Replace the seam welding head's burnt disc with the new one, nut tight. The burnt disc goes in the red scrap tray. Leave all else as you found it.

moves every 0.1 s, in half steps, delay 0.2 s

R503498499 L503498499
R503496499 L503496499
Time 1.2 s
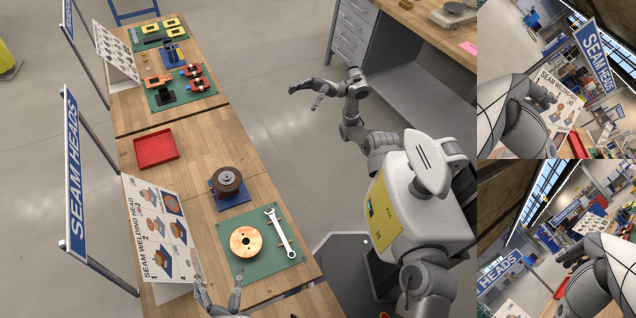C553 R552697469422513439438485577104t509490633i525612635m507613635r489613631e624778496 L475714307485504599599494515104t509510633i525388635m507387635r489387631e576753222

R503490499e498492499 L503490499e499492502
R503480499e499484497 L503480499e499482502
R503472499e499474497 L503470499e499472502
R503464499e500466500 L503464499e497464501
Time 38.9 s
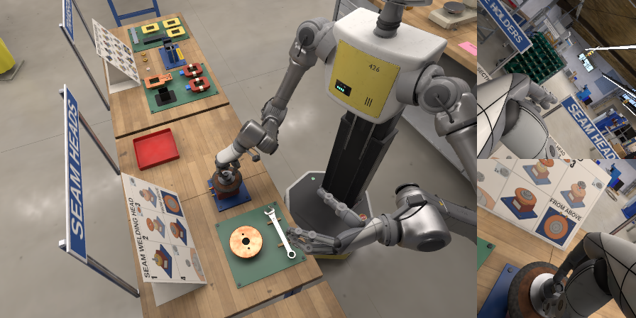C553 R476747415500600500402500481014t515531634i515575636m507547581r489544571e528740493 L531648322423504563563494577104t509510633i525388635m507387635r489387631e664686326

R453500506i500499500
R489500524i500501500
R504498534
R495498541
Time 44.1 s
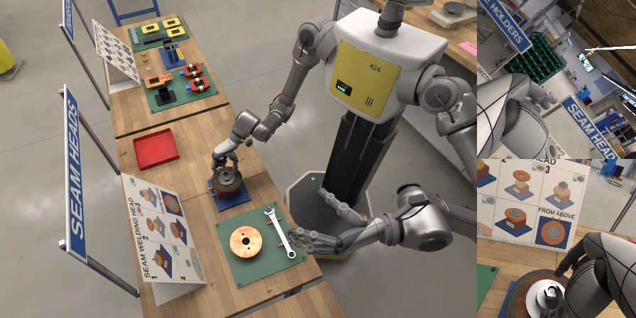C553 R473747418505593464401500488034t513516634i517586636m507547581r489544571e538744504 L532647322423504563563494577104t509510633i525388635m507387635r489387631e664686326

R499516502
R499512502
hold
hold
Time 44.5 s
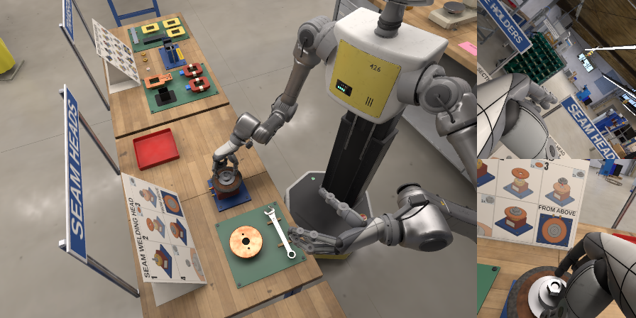C553 R472751418504593463401500489034t513516634i517586636m507547581r489544571e540744504 L532647322423504563563494577104t509510633i525388635m507387635r489387631e664686326

hold
Rt501505500i500496500
Rt501506500i500495500
R501500503t501506500i500495500
Rt500499500i500494500
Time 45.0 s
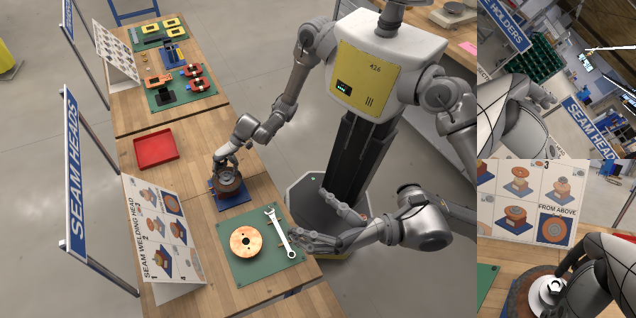C553 R473751418504593463401500489031t513518634i517584636m507547581r489544571e541744505 L532647322423503563563494577104t509510633i525388635m507387635r489387631e664686326

Rt500498500i500494500
Ri500494500
Rt500503500i500496499
Rt501512498i501488497m500500497r500500498
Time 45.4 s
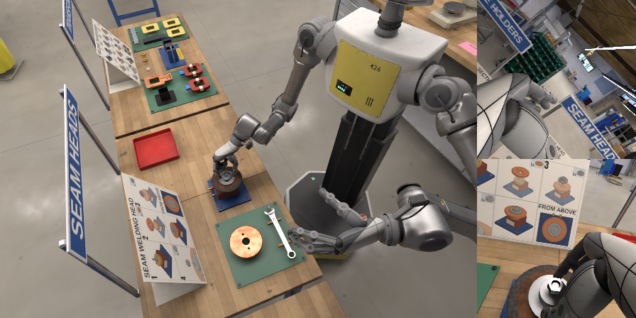C553 R473751418504593463401500489027t514520634i517578636m507547581r489544571e541744505 L532647322423504563563494577104t509510633i525388635m507387635r489387631e664686326

Rt501521496i502480494r500500497
Rt502521495i503478494m500500496r500500497
Rt501513497i502485496m500500497r500500497
Rt500506499i501491498m500500497r500500497
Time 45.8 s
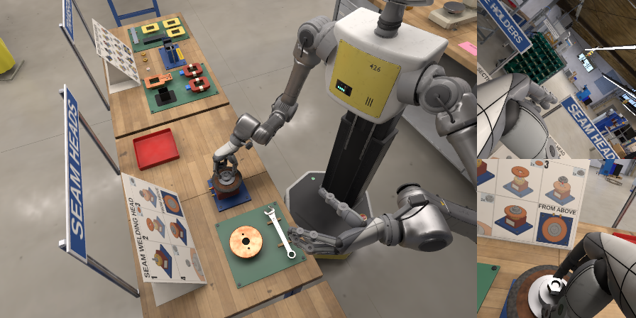C553 R473751418504593463401500489021t514524634i517576635m507547577r489544568e541744505 L532647322423503563563494577104t509510633i525388635m507387635r489387631e664686326

Rt500507499i501490498m500500497r500500497
Rt500506499i501491498m500500497r500501497
Rt500508499i501489498m500500497r500501497
Rt500512498i501486497m500500497r500501497
Rt500507499i501491498m500500497r500501497
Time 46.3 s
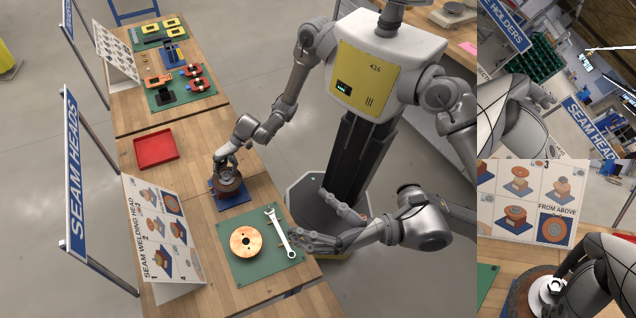C553 R473751418504593463401500489022t514523634i517576635m507547573r489544564e541744505 L532647322423504563563494577104t509510633i525388635m507387635r489387631e664686326

Rt500507499m500500497
Rt500507499m500501497r500501498
Rt500507499r500501499
Rt500507499m500501499
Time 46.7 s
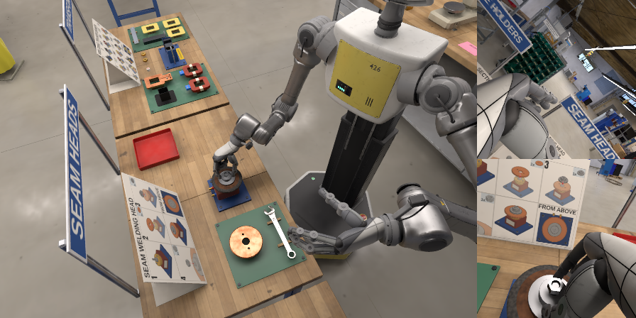C553 R473751418504593463401500489022t514524634i517576635m507547569r489546561e541744505 L532647322423504563563494577104t509510633i525388635m507387635r489387631e664686326

Rt500507499
Rt500507499
Rt500507499
Rt500507499
Rt500507499
Rt500507499
Rt500507499
Rt500507499
R501496503t500507499
R502494504t500507499e493496505
R502490504499500502500t500508499i501489498e491496504
R501486505t500510498i502487497e494498499
R500486504t500513497i502484496
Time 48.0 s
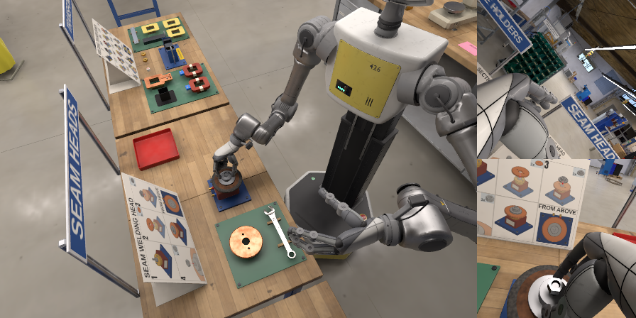C553 R473751418504593463401500489023t514524634i517577635m507548568r489546560e540744505 L532647322423504563563494577104t509510633i525388635m507387635r489387631e664686326

R501486503t500515497i502482496
R501488503t500517496i502480495
R501490503t501520495i503478494
R501488503t501520495
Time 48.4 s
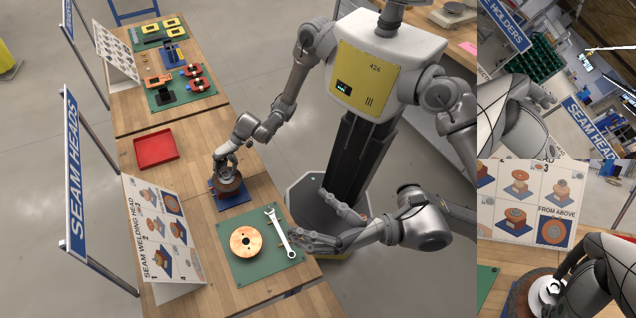C553 R473749418504593463401500489022t514524634i517576635m507548568r489546560e540744505 L532647322423504563563494577104t509510633i525388635m507387635r489387631e665686327

R501486503t501520495
R501482503t500519495
R502474504t501520495
R500458509t501520495
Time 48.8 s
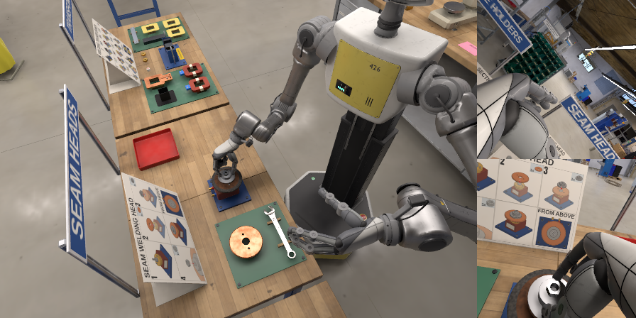C553 R473748418504593463401500489022t514524634i517575635m507548568r489546560e539744504 L532647322423504563563494577104t509510633i525388635m507387635r489387631e664686327

R496446519t501519495
R489458540t501519495
R477486568500498500500t501520495
R470510589t501520495e500496573
